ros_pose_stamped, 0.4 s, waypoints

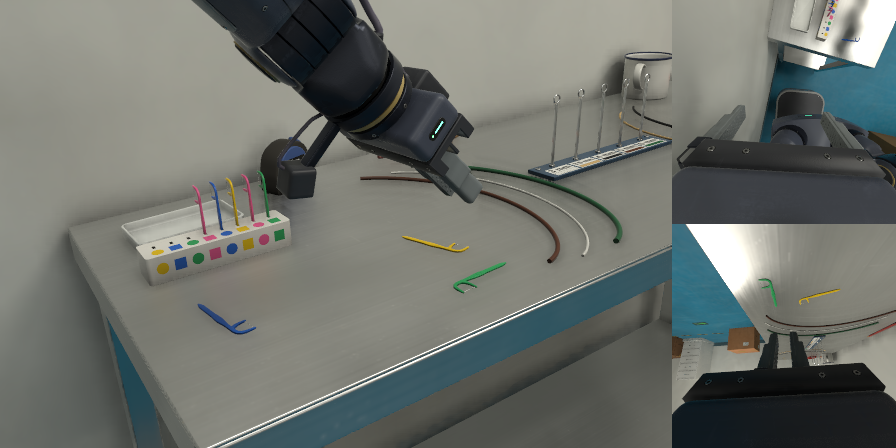R 717 -165 894, 70 -8 -71, 12 99 0, 16. L 288 194 1176, 17 0 -99, 0 -100 0, 110. Camera 289 -514 1089, 58 72 -39, 76 -65 -6
right_pose: {position: {x: 0.7167, y: -0.1648, z: 0.8938}, orientation: {x: 0.054, y: 0.923, z: -0.022, w: 0.381}}
right_gripper: {position: 0.0161}
left_pose: {position: {x: 0.2884, y: 0.1935, z: 1.1765}, orientation: {x: 0.996, y: -0.001, z: 0.086, w: 0.000}}
left_gripper: {position: 0.1100}

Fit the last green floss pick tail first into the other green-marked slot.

right_pose: {position: {x: 0.7301, y: -0.1800, z: 0.8174}, orientation: {x: 0.049, y: 0.923, z: -0.019, w: 0.381}}
left_pose: {position: {x: 0.2887, y: 0.1937, z: 1.1764}, orientation: {x: 0.996, y: 0.000, z: 0.086, w: 0.000}}
